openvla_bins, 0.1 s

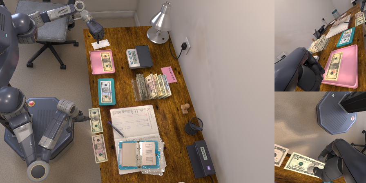R -289 159 1325, 65 20 74, -76 25 60, 11, tips 15 29 124, 15 65 125, 7 44 75, -9 40 66, -22 39 59. L -257 -327 1530, 15 72 68, -68 -42 60, 0, tips 21 -44 80, 18 -47 124, 6 -43 75, -10 -41 66, -22 -39 60. Base. Camera 1317, 14 -47 -87

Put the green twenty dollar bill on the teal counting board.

128 133 135 130 134 125 29 128 128 128 128 128 128 128 128 128 128 128 128 128 128 128 128 128 128 128 128 128 0 128 128 128 128 128 128 128 128 128 128 128 128 128 128 128 128 128 128
